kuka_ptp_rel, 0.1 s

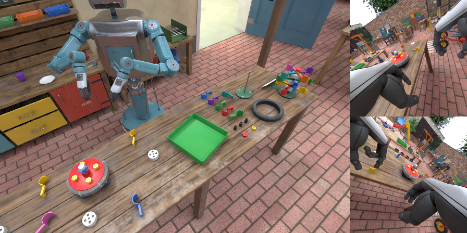R joints 67 31 -55 116 40 -96 53, 518 -110 223, 0 0 -100, 98 18 0, 33, tips 15 24 124, 23 71 125, 6 71 125. L joints 61 29 -53 113 41 -83 62, 518 51 206, -4 -30 -95, -99 14 0, 20, tips 15 -22 125, 15 -71 126, 6 -43 74. Torso joints 271. Base. Camera 1359 511 946, -68 -9 -72, -8 100 -4

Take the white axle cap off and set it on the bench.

R: PTP_REL {A1 0.04, A2 -0.08, A3 -0.04, A4 -0.05, A5 -0.03, A6 -0.04, A7 0.01}
R: GRIP(33.9)
L: PTP_REL {A1 -0.03, A2 0.07, A3 0.04, A4 0.01, A5 0.04, A6 0.05, A7 -0.03}
L: GRIP(20.2)
SET_base({forward 5.6, left -5.5, turn_left 0.57})
